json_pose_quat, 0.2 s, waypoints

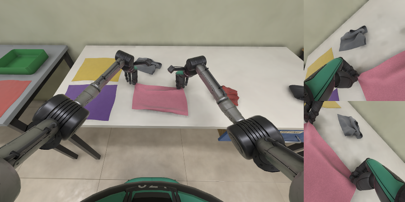R 617 -158 829, -18 -3 -98, 97 17 -18, 0, tips 15 46 122, 22 49 125, 3 51 126, -13 47 121, -27 49 110. L 650 101 833, -18 0 -98, -98 0 18, 0, tips 14 -47 123, 22 -51 126, 5 -46 124, -12 -47 122, -27 -49 109. Base. Head 0 49. Camera 104 0 1360, 61 0 -79, 0 -100 0
{"right": {"position": [0.617, -0.158, 0.829], "rotation": [0.059, -0.639, -0.763, 0.070], "gripper": 0.000, "thumb": [0.015, 0.046, 0.122], "index": [0.022, 0.049, 0.125], "middle": [0.003, 0.051, 0.126], "ring": [-0.013, 0.047, 0.121], "little": [-0.027, 0.049, 0.110]}, "left": {"position": [0.650, 0.101, 0.833], "rotation": [0.064, 0.704, -0.705, -0.062], "gripper": 0.000, "thumb": [0.014, -0.047, 0.123], "index": [0.022, -0.051, 0.126], "middle": [0.005, -0.046, 0.124], "ring": [-0.012, -0.047, 0.122], "little": [-0.027, -0.049, 0.109]}, "base": [0.000, 0.000, 0.000], "head": [0.001, 0.850]}

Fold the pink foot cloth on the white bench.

{"right": {"position": [0.619, -0.158, 0.829], "rotation": [0.055, -0.640, -0.764, 0.066], "thumb": [0.020, 0.078, 0.103], "index": [0.019, 0.029, 0.114], "middle": [0.005, 0.038, 0.119]}, "left": {"position": [0.652, 0.101, 0.834], "rotation": [0.059, 0.705, -0.705, -0.058], "thumb": [0.021, -0.081, 0.103], "index": [0.019, -0.027, 0.114], "middle": [0.005, -0.038, 0.119], "ring": [-0.012, -0.046, 0.122]}, "head": [0.007, 0.848]}
